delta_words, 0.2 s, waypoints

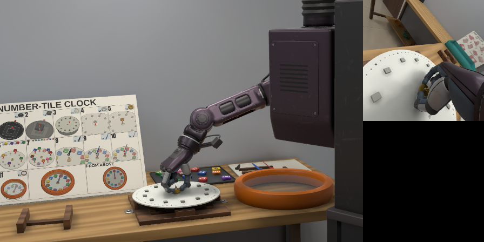R -32 456 1529, 0 100 0, -84 0 -54, 9, tips 15 24 91, 16 53 92, 5 38 53, -9 36 47, -18 35 42. Base. Camera 1276, -1 17 99, 100 4 0

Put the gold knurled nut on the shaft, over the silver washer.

R right 1 away 1 cw 18 close 9t500511495i501488494m500500500r500500500l501499501 B500500500
